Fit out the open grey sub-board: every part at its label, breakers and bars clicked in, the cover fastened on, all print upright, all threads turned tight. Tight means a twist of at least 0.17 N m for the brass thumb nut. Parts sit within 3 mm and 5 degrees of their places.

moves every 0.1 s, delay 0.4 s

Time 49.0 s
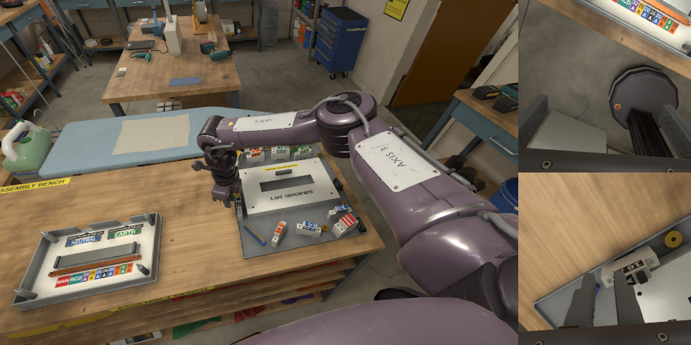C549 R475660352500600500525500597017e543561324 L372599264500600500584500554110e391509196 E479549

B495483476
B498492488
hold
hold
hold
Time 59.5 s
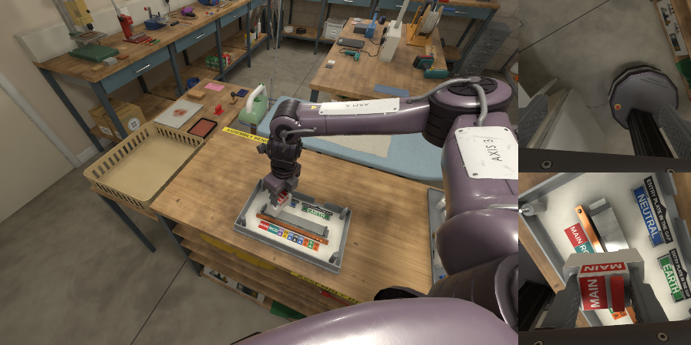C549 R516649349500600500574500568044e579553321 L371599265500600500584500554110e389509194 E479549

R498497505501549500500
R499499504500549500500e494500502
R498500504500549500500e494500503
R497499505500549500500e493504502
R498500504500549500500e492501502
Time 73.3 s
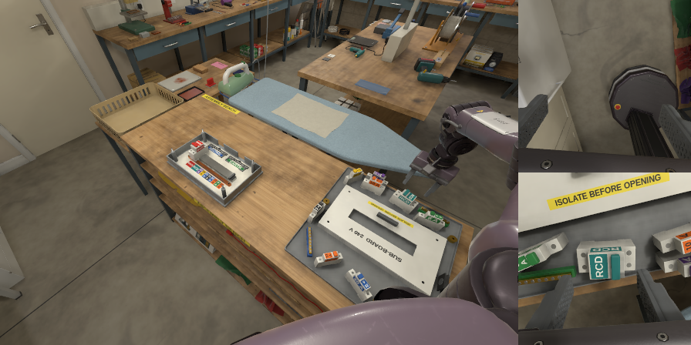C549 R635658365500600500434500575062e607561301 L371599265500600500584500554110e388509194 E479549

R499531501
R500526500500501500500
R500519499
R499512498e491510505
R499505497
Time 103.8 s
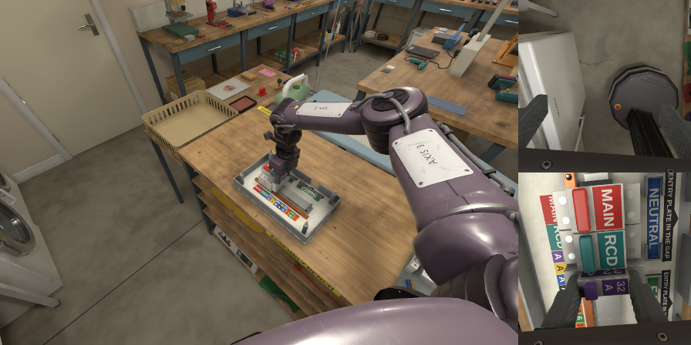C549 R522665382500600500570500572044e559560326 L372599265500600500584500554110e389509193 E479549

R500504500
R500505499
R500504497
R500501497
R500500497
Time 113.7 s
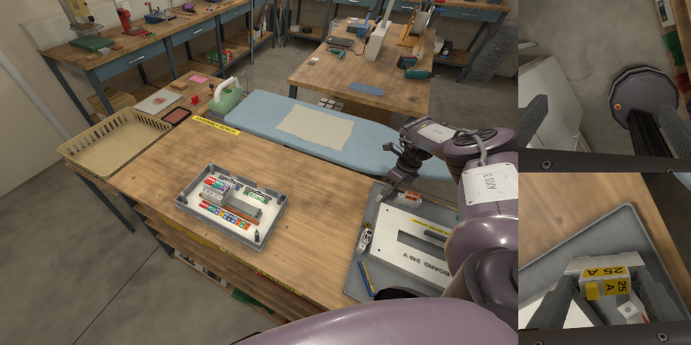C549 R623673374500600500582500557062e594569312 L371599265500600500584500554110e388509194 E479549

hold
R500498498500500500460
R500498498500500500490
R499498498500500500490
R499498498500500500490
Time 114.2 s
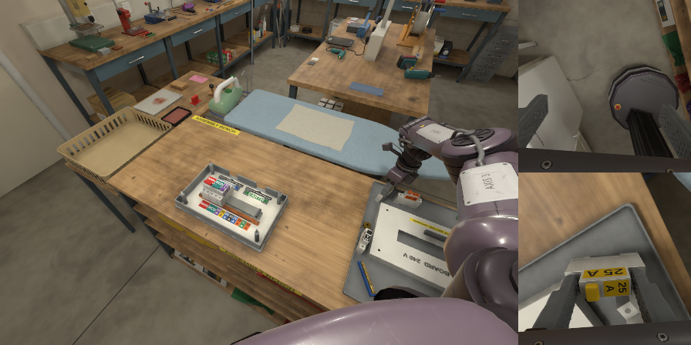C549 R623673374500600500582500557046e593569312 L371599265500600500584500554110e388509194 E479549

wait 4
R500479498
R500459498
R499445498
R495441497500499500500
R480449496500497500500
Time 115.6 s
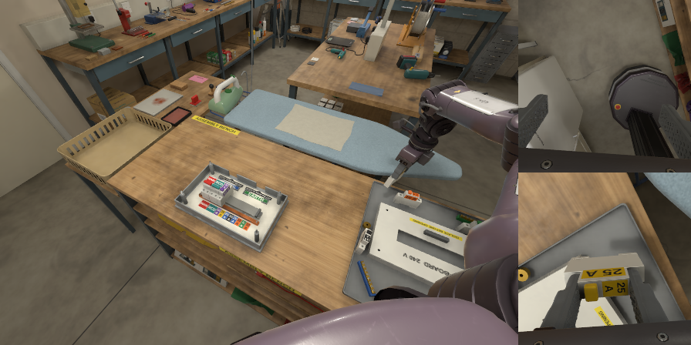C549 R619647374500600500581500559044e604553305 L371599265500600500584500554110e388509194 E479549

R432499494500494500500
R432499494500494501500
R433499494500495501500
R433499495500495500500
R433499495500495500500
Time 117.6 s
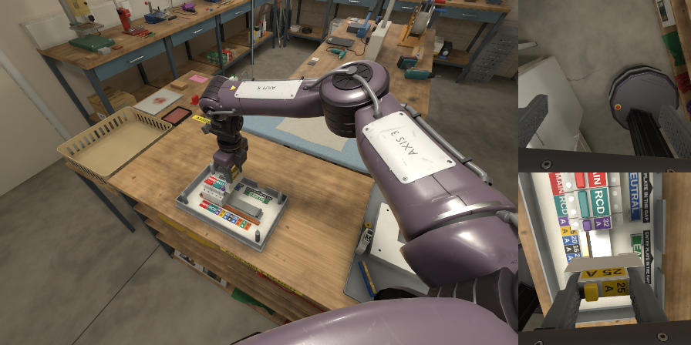C549 R479644367501600500551500586044e536550325 L372599265500600500584500554110e390509193 E479549

R501510499
hold
hold
hold
hold
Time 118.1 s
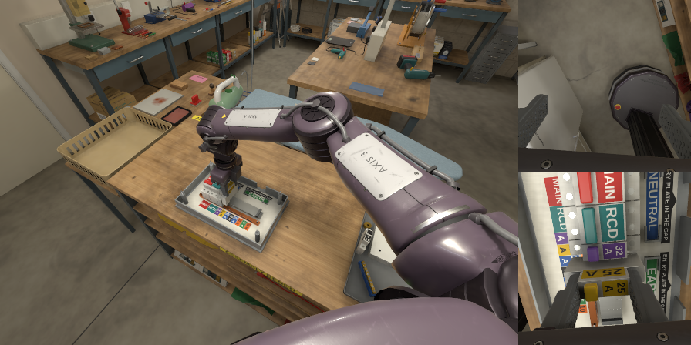C549 R475661366500600499549501587044e528561323 L372599265500600500584500554110e389509193 E479549

hold
R503499499
R505499499
hold
hold
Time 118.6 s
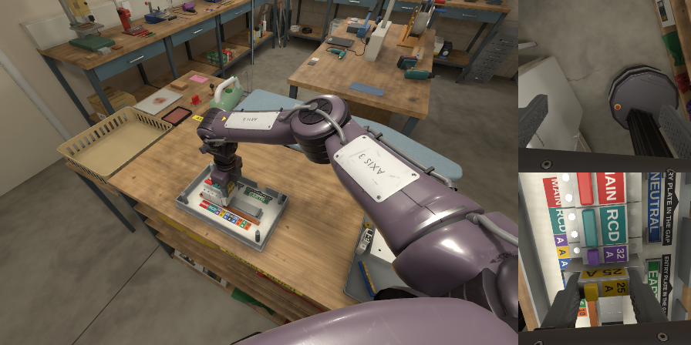C549 R475662367500600500549500587044e528561323 L372599265500600500584500554110e390509193 E479549

hold
R499505501
R496511503
R497511501501500500500
R499507499
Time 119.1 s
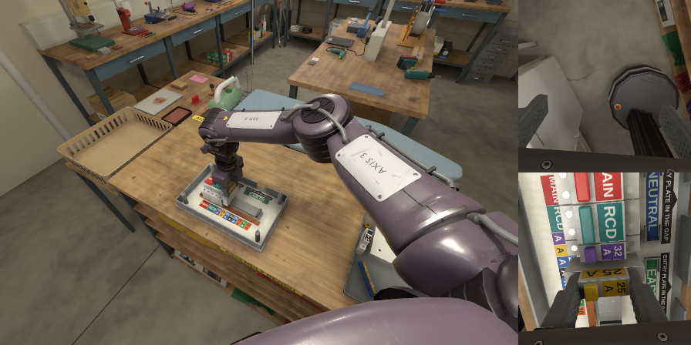C549 R476662367500600500549500587044e529561323 L372599265500600500584500554110e389509193 E479549

R501503498
R501500497
R501500497
R501500498
R501501498
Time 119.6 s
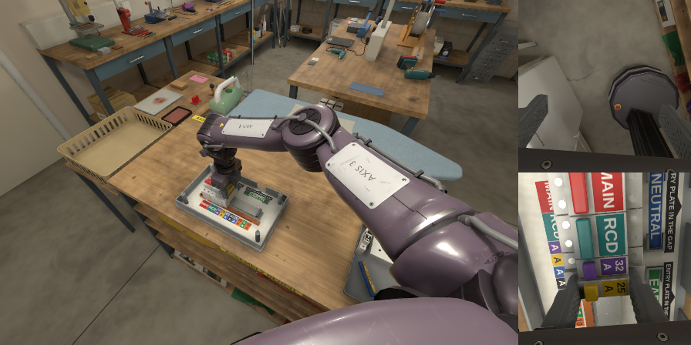C549 R474667368500600500549500587044e525565321 L372599265500600500584500554110e390509193 E479549

R502502499
R502502499
hold
hold
R502505498
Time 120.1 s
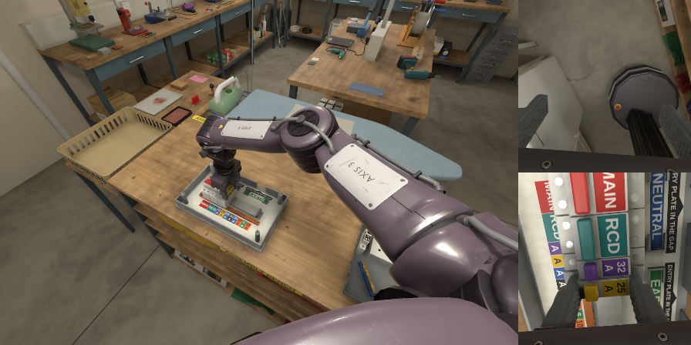C549 R474667368501600501549499587044e524565321 L372599265500600500584500554110e389509194 E479549

R502510498
R502513498
R501514498
R501515498500500500500
R501514498
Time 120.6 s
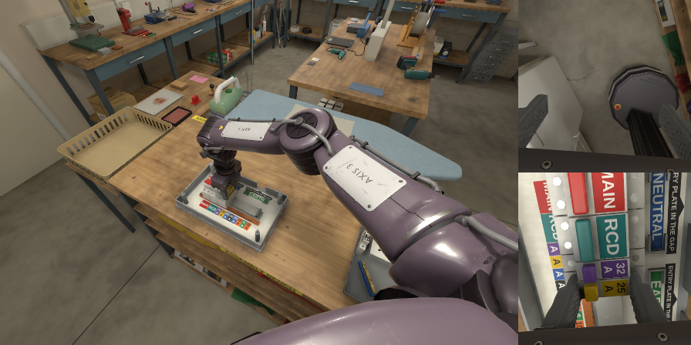C549 R474668368500600500549500587044e523566321 L372599265500600500584500554110e389509194 E479549

R501508498
R501502498
R501499498
R501496498
hold
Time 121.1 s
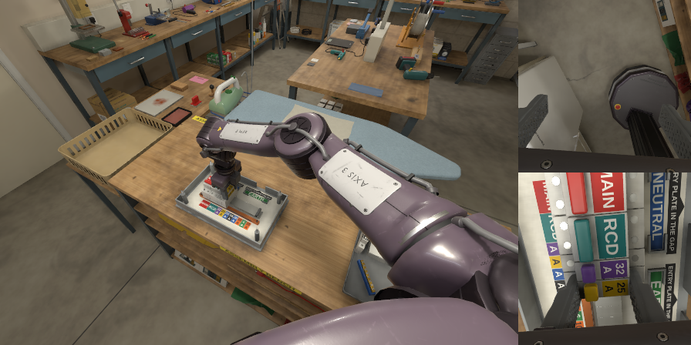C549 R474668370500600500549500587044e521568321 L371599266500600500584500554110e389509196 E479549

hold
hold
R501496498
R501496498500500500510
hold
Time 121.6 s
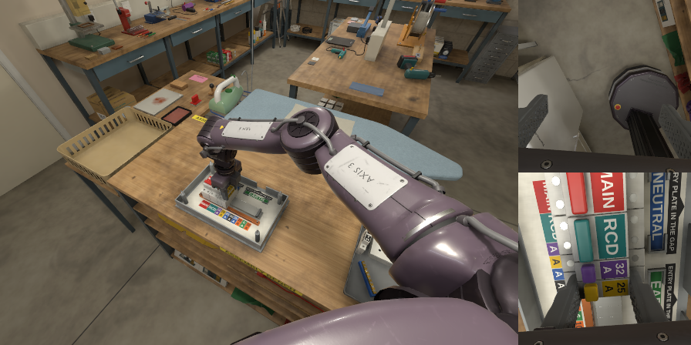C549 R474668368500600500549500587044e524566321 L372599265500600500584500554110e389508193 E479549

hold
hold
hold
hold
hold
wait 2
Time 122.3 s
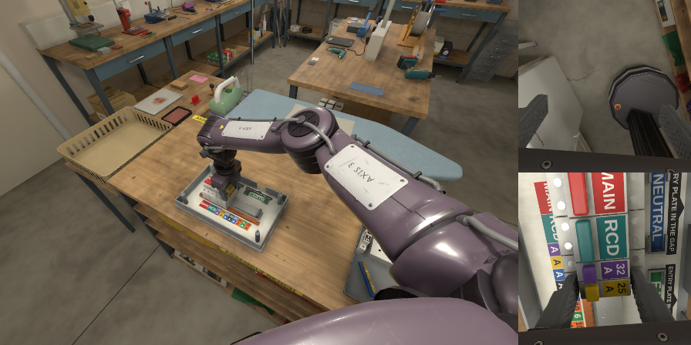C549 R474667368500600500549500587054e524566321 L372599265500600500584500554110e389509193 E479549

R502489498
R502479498
R503475499
R503478498
R502486499
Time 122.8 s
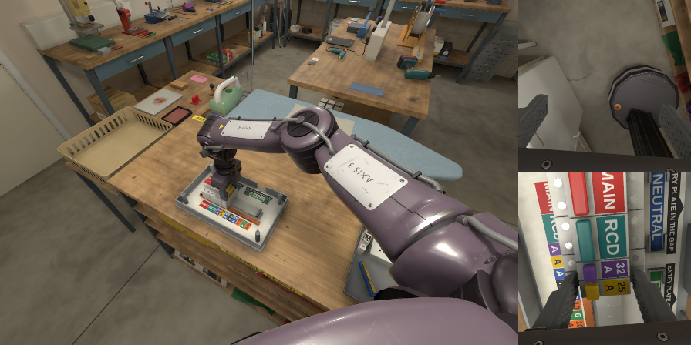C549 R474667368500600500549500587054e524566321 L372599265500600500584500554110e390509193 E479549

hold
hold
R502500498
hold
B500500499
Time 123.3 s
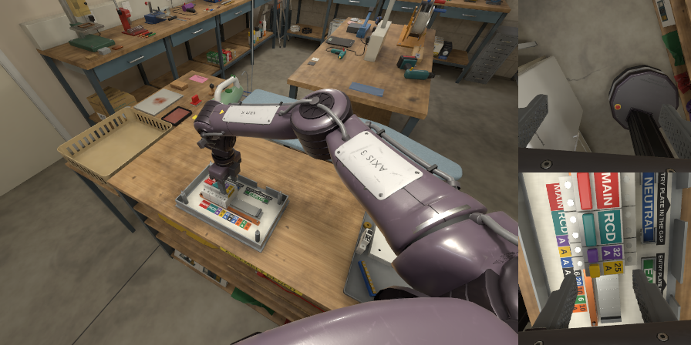C549 R474657368500600500549500587054e528559323 L372599265500600500584500554110e389509194 E479549

B501504494
B504511485
B507519474
B510527465
B513534455
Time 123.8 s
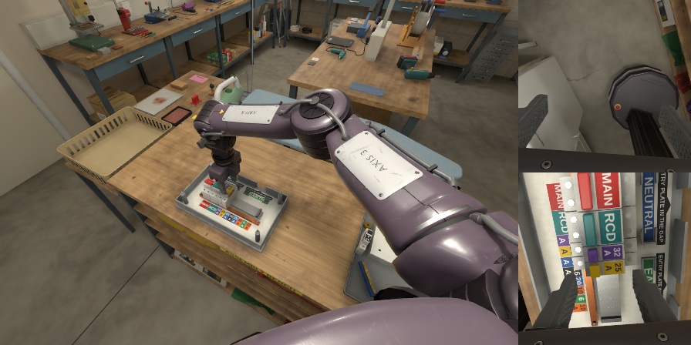C549 R474657368500600500549500587054e528559323 L372599265500600500584500554110e390509193 E479549

B516540447
B518544440
B519547434
B521551429
B522553427
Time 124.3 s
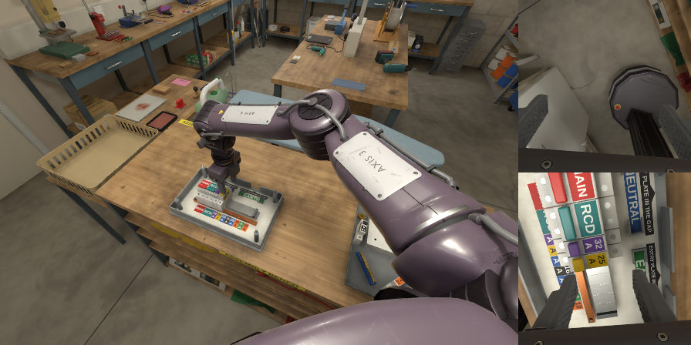C549 R474657368500600500549500587054e526559323 L371599265500600500584500554110e388509194 E479549

B523554426
B523553426
B522552427
B520550431
B519547436
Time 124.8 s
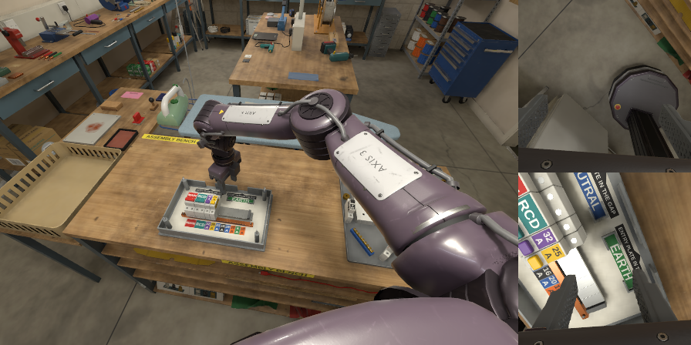C549 R474657368500600500549500587054e527559323 L372599265500600500584500554110e389509194 E479549

B517542442
B515537449
B512531458
B509524467
B506517477
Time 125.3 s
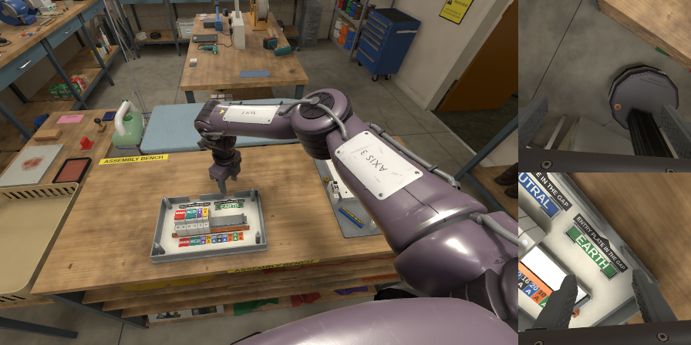C549 R475657368500600500549500587054e529559323 L372599265500600500584500554110e390508194 E479549

B503509487
hold
hold
hold
hold
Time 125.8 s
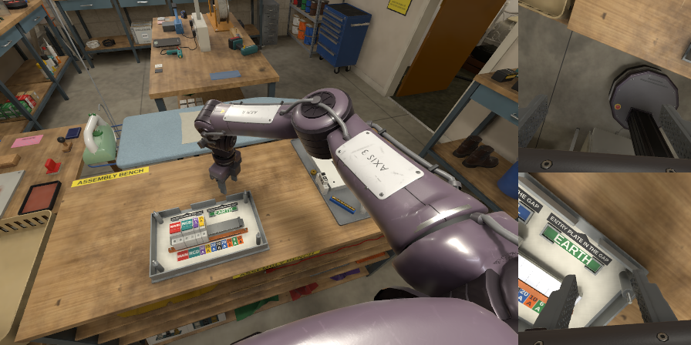C549 R475657368500600500549500587054e530559323 L373599265500600500584500554110e390508193 E479549

hold
R513490499500505500508
R530481500500511500500
R550483502500513500500
R563491501500513501500
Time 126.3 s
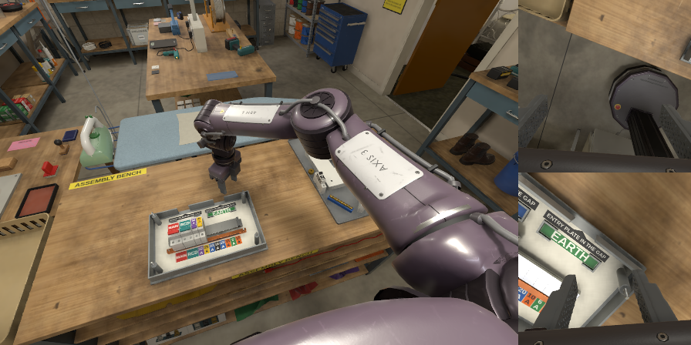C549 R474657368500600500549500587054e527559323 L372598265500600500584500554110e389509194 E479549

R567495501500513501500
R566498501500513500500
R565499502499513500500
R565499502499513500500
R565500502500513499500
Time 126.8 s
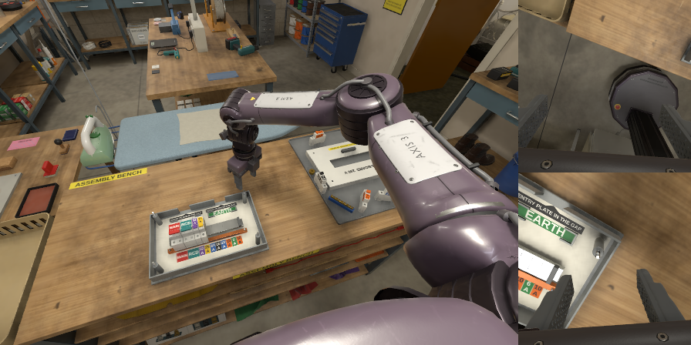C549 R494651368500600501564500577062e550554327 L372599265500600500584500554110e390509193 E479549

R566500501500512499500e540498485
R566499501500512500500e538496483
R566500501500513500500
R566500502500513500500
R566500502500513500500
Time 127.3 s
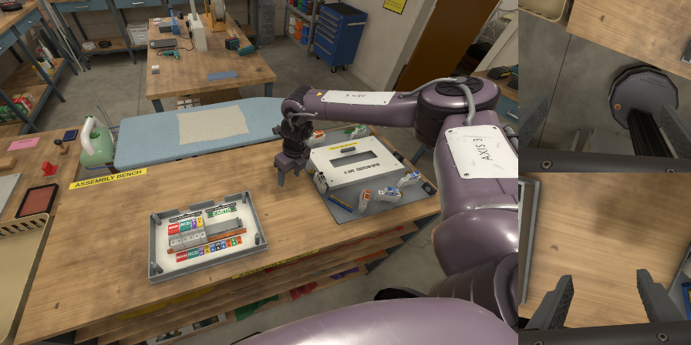C549 R533651370500600500583500556062e584553320 L372599265500600500584500554110e389509194 E479549

R565499502500513500500
R565499502500513499500
R565499501500512499500
R564499501500512500500
R564501501500513500500
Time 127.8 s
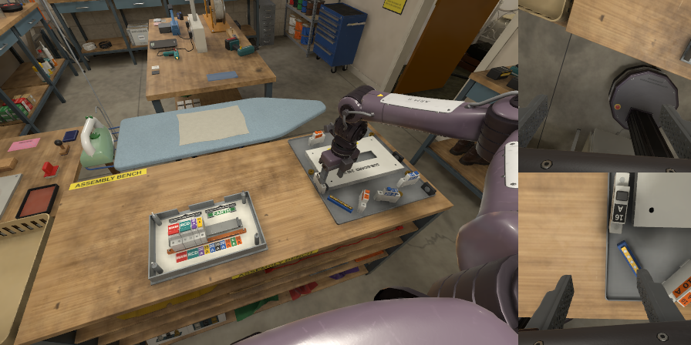C549 R565651371499600500593500537062e598553310 L371599265500600500584500554110e388509194 E479549

R562503502500513500500
R554506501500513499500
R543508501500512499500
R527511500501512499500
R514511500501512499500
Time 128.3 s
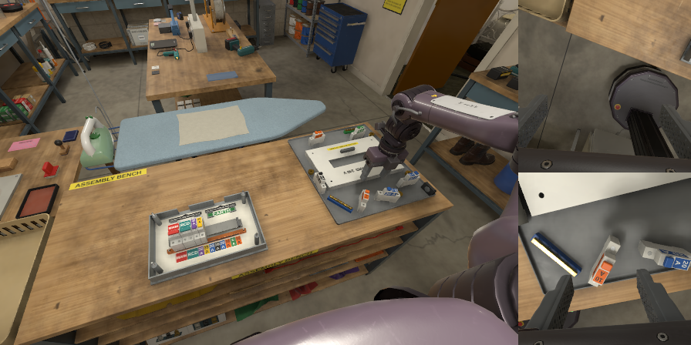C549 R602652372499600500599501513062e606555303 L371599265500600500584500554110e388509194 E479549

R505506499500508500500
hold
R499499498
hold
hold
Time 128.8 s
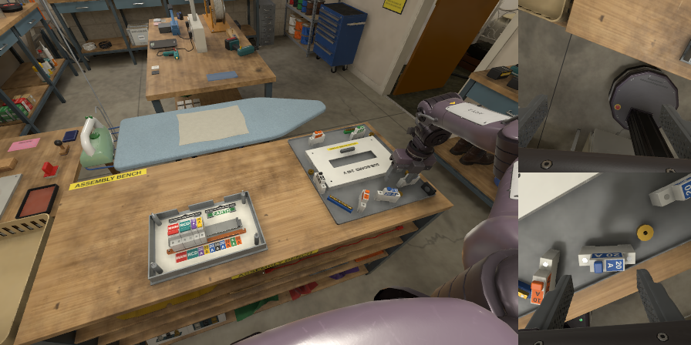C549 R622657373500600500599500489062e602559306 L371599265500600500584500554110e388509194 E479549

hold
R498499499
R497499499
R497498498
hold
hold
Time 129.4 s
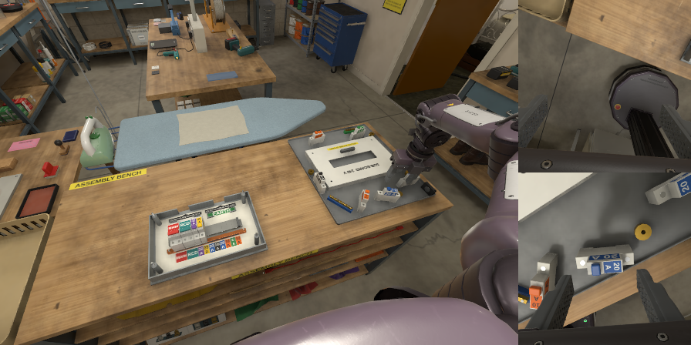C549 R623658373500600500599500487062e602560307 L371599265500600500584500554110e388509194 E479549

hold
R500513494
R501527491
R501530493e494511504
R500527497
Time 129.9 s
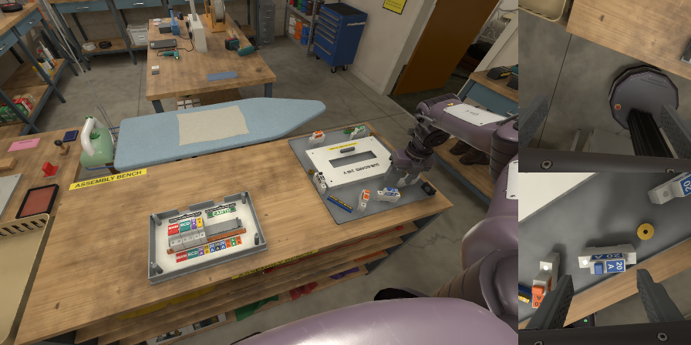C549 R622658373500600500599500487062e602560306 L371599265500600500584500554110e388509194 E479549

R499519499
R499512498
R499505498
hold
hold
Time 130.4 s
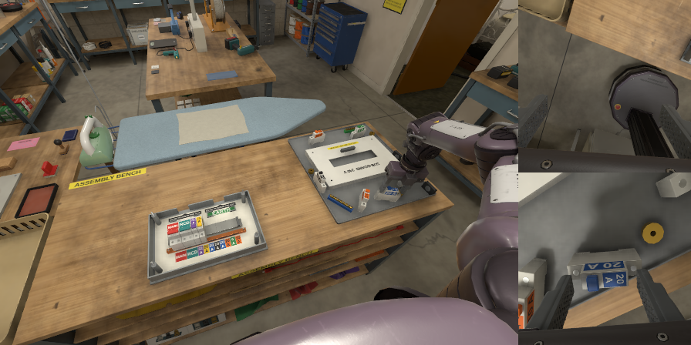C549 R622670371500600499599500487062e600564307 L371598265500600500584500554110e388508194 E479549

R500499499501500500460
R500499499501500500460
R500499498500500499460
hold
R499499499500500500460
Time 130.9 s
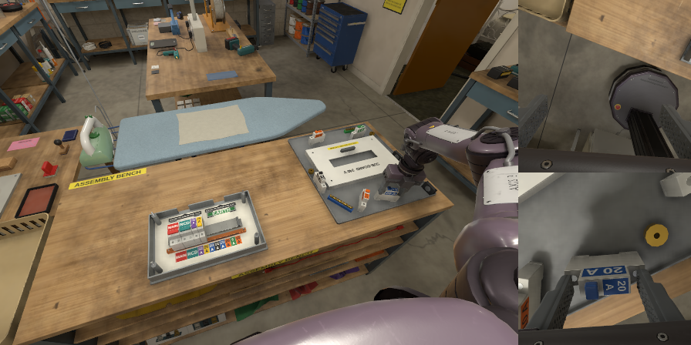C549 R622673371500600500599500487062e599566308 L371598265500600500584500554110e389508194 E479549

R499499499500500500460
R499499498500500500490
R499499498500500500490
R500499499500500500490
hold
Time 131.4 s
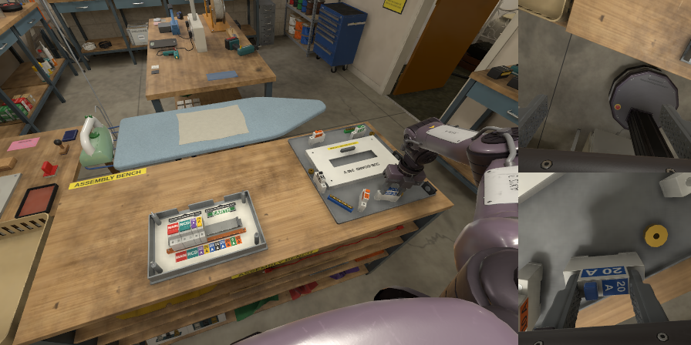C549 R622673371500600500599500487044e599566308 L371598265500600500584500554110e389508194 E479549

hold
R499499498
hold
hold
R500481498
R500461498
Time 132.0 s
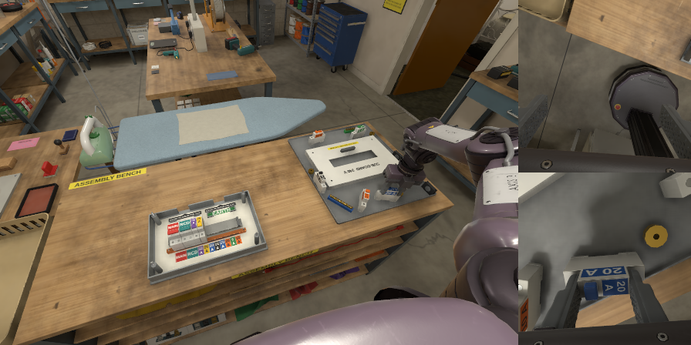C549 R622673371500600500599500487044e599566308 L371598265500600500584500554110e389508194 E479549

R499447498
R496443497500497500500
R485449495500490500500
R471461493500483501500
R455474490499480500500
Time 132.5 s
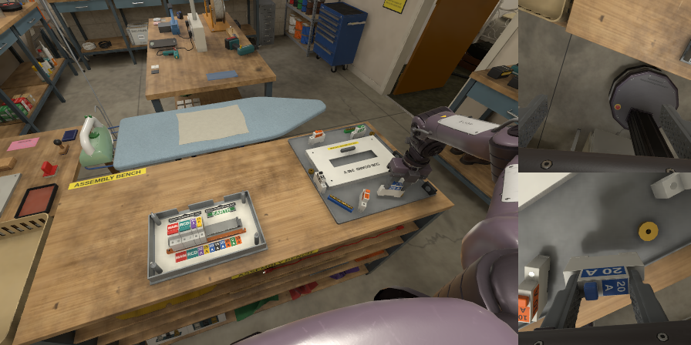C549 R622662370501600500599499487044e603561305 L371598265500600500584500554110e388508193 E479549

R443485487499480500500
R437492486500480500500
R436497486500480501500e496494504
R436499485500480501500e492494510
R436499485500480500500
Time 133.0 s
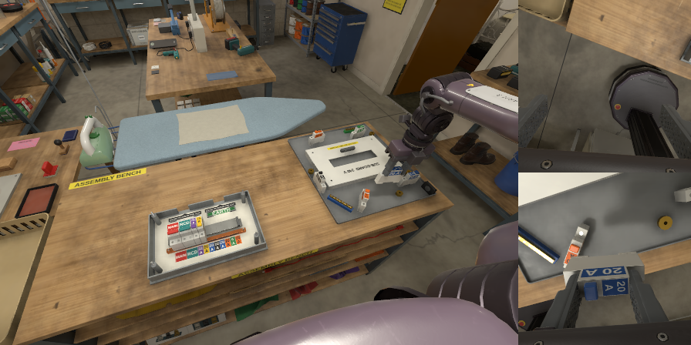C549 R607641368501600500599499513044e610552297 L371598265500600500584500554110e388508194 E479549

R438499485500480500500
R437499486500480501500
R437499486500480501500
R438499486500480500500e471492526
R438499486500480500500
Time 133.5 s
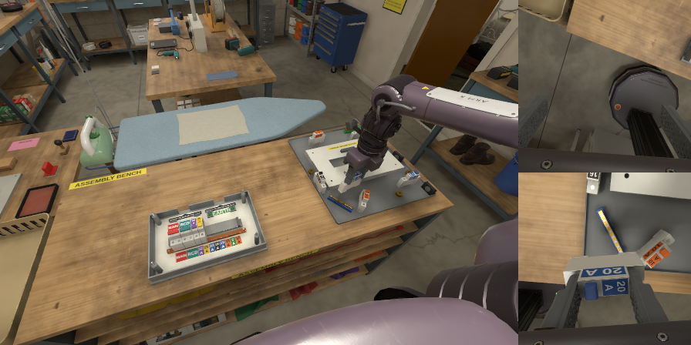C549 R572640360501600500587499550044e609551299 L371599265500600500584500554110e388509194 E479549

R437499486500480500500
R438499485499480501500
R438499486499480501500
R438499486500480501500e450490521
R438499486501480500500e443487518
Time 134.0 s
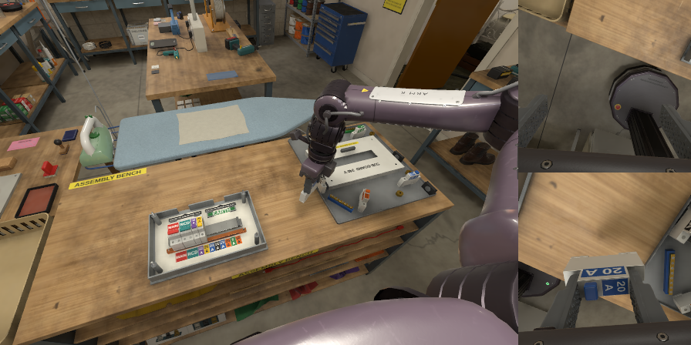C549 R537640353501600501561499579044e596547311 L371598265500600500584500554110e389508194 E479549

R439498487501480500500e444491513
R439499486500481500500
R439499486500481501500
R439500486500480501500 L502498499
R442504487500480501500
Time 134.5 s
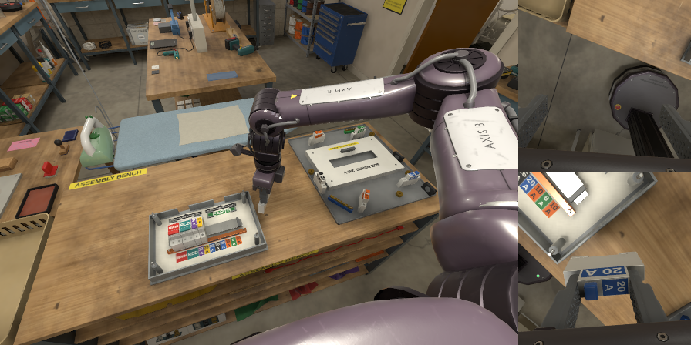C549 R502641346501600500526500596044e570544324 L371599265500600500584500554110e389509194 E479549

R448508488500480500500
R464516491500482500500
R480525495500485501500
R493533498500492501500
R501537500
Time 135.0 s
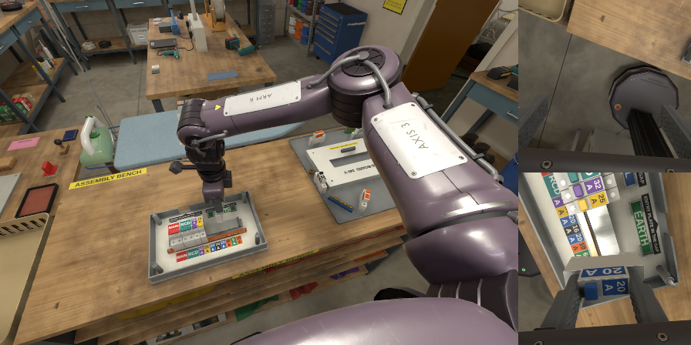C549 R468642339500600500489500599044e539544325 L372599265500600500584500554110e390508194 E479549

R503531500
R501520499
R501509499
hold
hold
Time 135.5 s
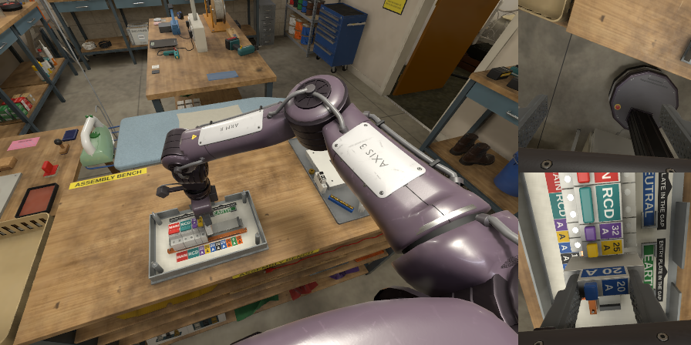C549 R460660338500600499471501596044e524555322 L372598265500600500584500554110e390508194 E479549

hold
hold
hold
R502499499
R503499499
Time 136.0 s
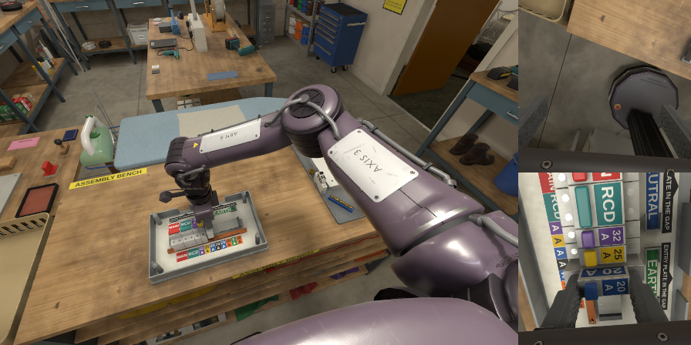C549 R460662338500600500471500596044e524556322 L372599265500600500584500554110e390508194 E479549

R504499500
hold
R502499499
hold
R500500498
R497505498501499501500
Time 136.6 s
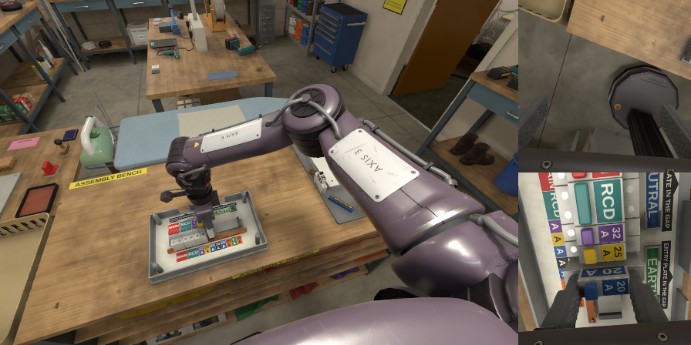C549 R461662338500600500471500596044e524556322 L372599265500600500584500554110e390508194 E479549

R495509498
R497509499
R500507499
hold
R502501497
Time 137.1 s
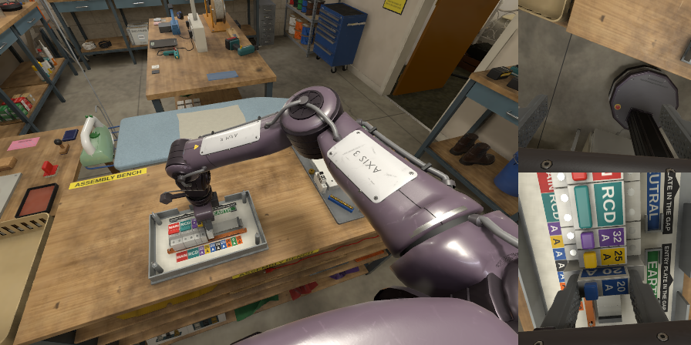C549 R459664337500600500471500596044e523557322 L372599265500600500584500554110e390508194 E479549

R502500497
R502500497
R501501498
R501502499
R501502499
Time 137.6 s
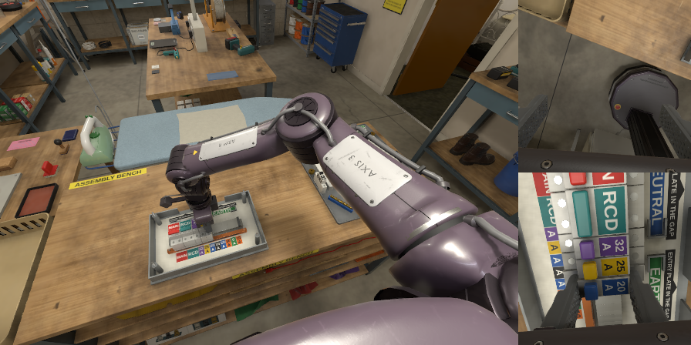C549 R459667337499600501471499596044e522559321 L372599265500600500584500554110e390508194 E479549

hold
hold
R501506499
R501511499
R501514499
R501516499
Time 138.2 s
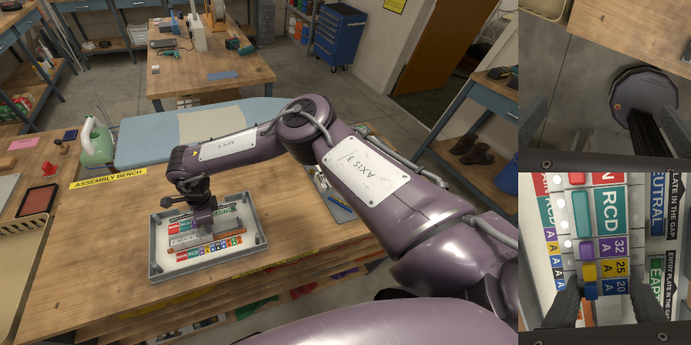C549 R459668337500600501471499596044e521560321 L372599265500600500584500554110e390508194 E479549

hold
R501515498
R501509498
R501503498
R501499498
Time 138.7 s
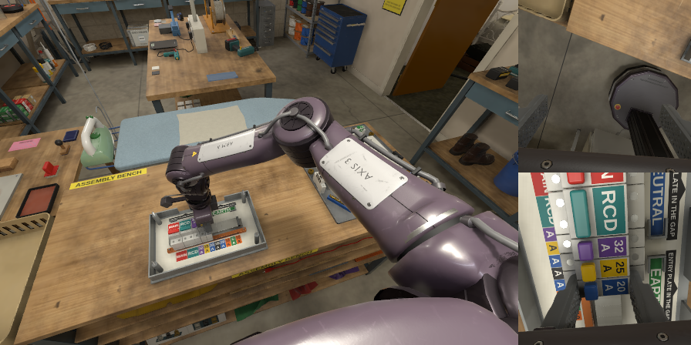C549 R458668339500600500471499596044e519561322 L371599266500600500584500554110e388509196 E479549

R501497498
hold
hold
hold
hold
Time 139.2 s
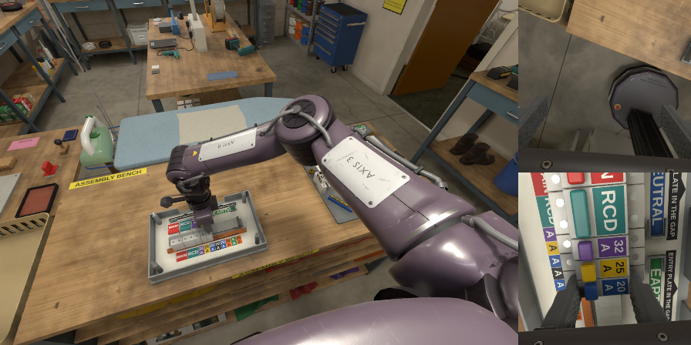C549 R459668337500600500471499596044e521560321 L372599265500600500584500554110e389508194 E479549

R501497498500500500510
hold
hold
hold
hold
hold
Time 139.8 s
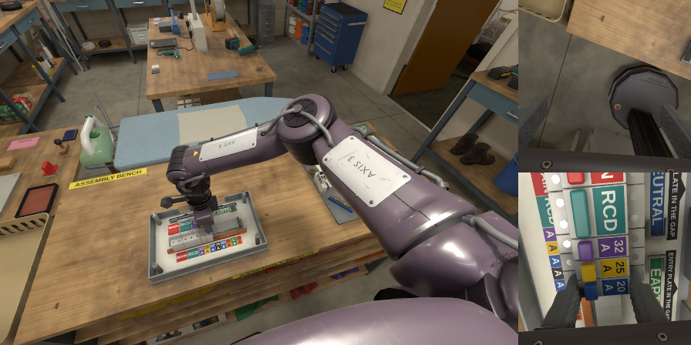C549 R459668337500600501471499596044e522560320 L372598265500600500584500554110e390508193 E479549

hold
hold
hold
hold
R501481499
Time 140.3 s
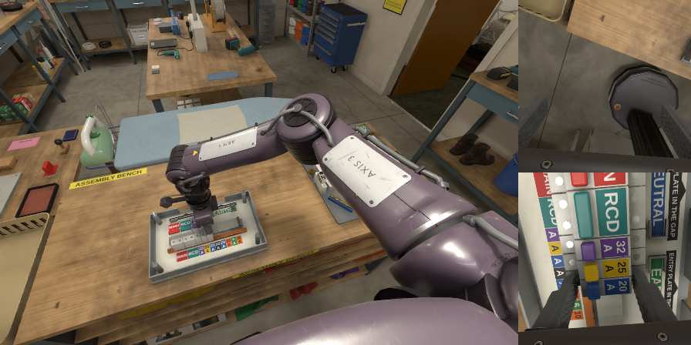C549 R459667337500600500471499596054e522560321 L372599265500600500584500554110e390508194 E479549

R504465500500503500508
R515464506500518500500
R528471512500534500500
R541481520500541500500
R551490525500542500500
